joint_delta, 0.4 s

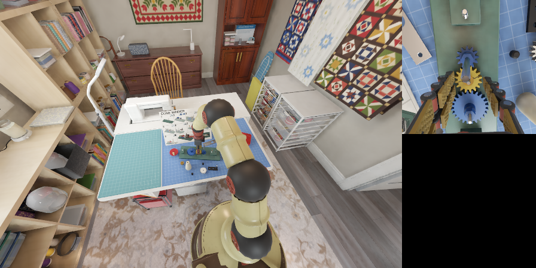R joints -2 31 36 80 -1 33 112, 633 22 67, 0 -1 -100, -94 34 0, 49. Torso joints 255. Camera 54 171 988, 61 -18 -77, -28 -96 0

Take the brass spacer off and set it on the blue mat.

R500510503495500490500482
